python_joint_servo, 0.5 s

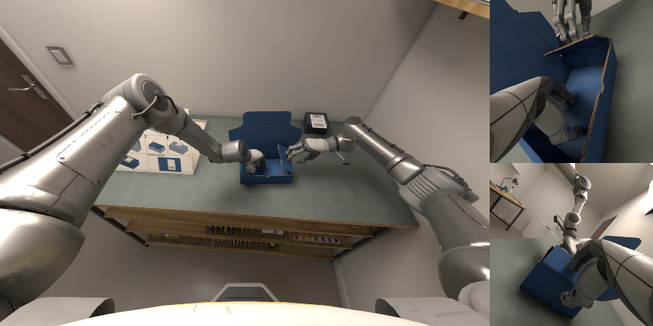R joints 44 44 -41 58 135 -73 -97, 657 -224 88, 5 58 -81, -2 81 58, 50, tips 13 17 134, 25 82 135, 7 84 135, -11 43 72. L joints 88 18 -136 75 -9 -12 137, 648 -53 18, 0 0 -100, -73 69 0, 46, tips 14 -23 133, 26 -88 135, 6 -82 135, -11 -44 70. Torso joints 868. Base. Head 0 50. Camera 130 -3 702, 64 0 -77, 0 -100 0
right.servo_j([0.764, 0.767, -0.713, 1.012, 2.363, -1.282, -1.701])
right.gripper.move(0.050)
right.move_thumb(0.013, 0.017, 0.134)
right.move_index(0.025, 0.082, 0.135)
right.move_middle(0.007, 0.084, 0.135)
right.move_ring(-0.011, 0.043, 0.072)
left.servo_j([1.540, 0.318, -2.382, 1.316, -0.158, -0.215, 2.399])
left.gripper.move(0.046)
left.move_thumb(0.014, -0.023, 0.133)
left.move_index(0.026, -0.088, 0.135)
left.move_middle(0.006, -0.082, 0.135)
left.move_ring(-0.011, -0.044, 0.070)
torso.move(0.868)
base.move(0.000, 0.000, 0.000)
head.move(0.000, 0.880)

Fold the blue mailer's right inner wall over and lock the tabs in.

right.servo_j([0.757, 0.726, -0.716, 1.020, 2.339, -1.244, -1.695])
right.gripper.move(0.052)
right.move_thumb(0.013, 0.016, 0.134)
right.move_index(0.026, 0.086, 0.135)
right.move_middle(0.007, 0.085, 0.135)
right.move_ring(-0.010, 0.043, 0.071)
left.servo_j([1.525, 0.306, -2.390, 1.296, -0.156, -0.199, 2.394])
left.gripper.move(0.050)
left.move_thumb(0.013, -0.019, 0.134)
left.move_index(0.026, -0.085, 0.135)
left.move_middle(0.007, -0.084, 0.136)
torso.move(0.867)
